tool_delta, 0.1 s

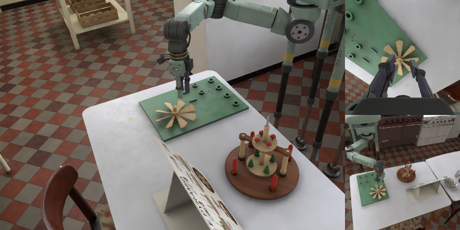R -27 679 953, 1 100 -1, -35 0 -94, 36. Base. Camera 846, -6 64 77, 100 9 0

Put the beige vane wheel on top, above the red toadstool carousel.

R464490525500499500500 B500500500
